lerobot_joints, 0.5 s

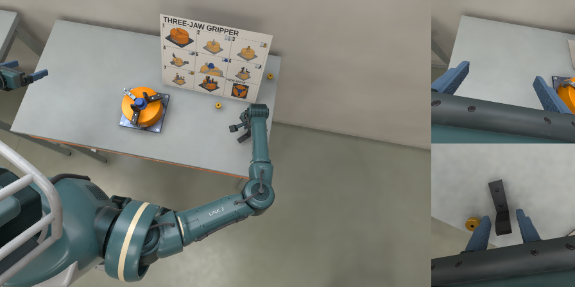R joints 66 57 -83 68 -97 74 -126, 503 -442 35, -1 0 -100, 67 74 -1, 44. L joints 10 41 16 122 -135 85 7, 488 384 239, 74 -6 -67, -8 -100 0, 110. Torso joints 492. Base. Camera 150 -385 1079, 25 7 -97, 23 -97 -1
{"right_j1.pos": 65.8, "right_j2.pos": 57.0, "right_j3.pos": -82.6, "right_j4.pos": 68.2, "right_j5.pos": -97.4, "right_j6.pos": 73.6, "right_j7.pos": -126.3, "right_grip.pos": 40, "left_j1.pos": 9.8, "left_j2.pos": 41.1, "left_j3.pos": 15.6, "left_j4.pos": 121.9, "left_j5.pos": -134.7, "left_j6.pos": 85.2, "left_j7.pos": 6.8, "left_grip.pos": 100, "t1.pos": 491.9, "forward.pos": 0.0, "left.pos": 0.0, "turn_left.pos": 0.0}

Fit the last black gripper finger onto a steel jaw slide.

{"right_j1.pos": 65.7, "right_j2.pos": 57.1, "right_j3.pos": -82.6, "right_j4.pos": 68.1, "right_j5.pos": -97.5, "right_j6.pos": 73.4, "right_j7.pos": -126.4, "right_grip.pos": 5, "left_j1.pos": 9.8, "left_j2.pos": 41.1, "left_j3.pos": 15.6, "left_j4.pos": 121.9, "left_j5.pos": -134.7, "left_j6.pos": 85.2, "left_j7.pos": 6.8, "left_grip.pos": 100, "t1.pos": 491.9, "forward.pos": 0.0, "left.pos": 0.0, "turn_left.pos": 0.0}
